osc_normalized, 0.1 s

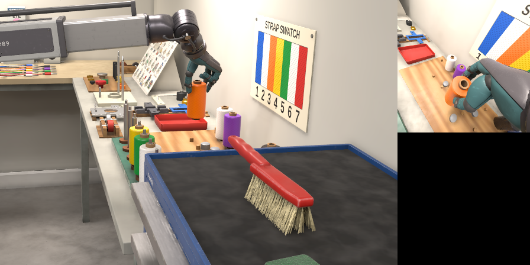R 780 25 228, -11 24 -96, 91 42 0, 46, tips 15 15 122, 24 76 123, 6 75 123, -8 28 66, -17 31 57. Base. Camera 332 -1589 589, 26 92 -28, 96 -26 4

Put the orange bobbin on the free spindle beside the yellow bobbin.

[-0.131, -0.005, 0.047, -0.010, -0.005, 0.045, 0.34, 0.000, 0.000, 0.000, 0.000, 0.000, 0.000, 0.000, 0.000, 0.000, 0.000, 0.000, 0.000, 0.000, 0.000, 0.000, 0.000, 0.000, 0.000]
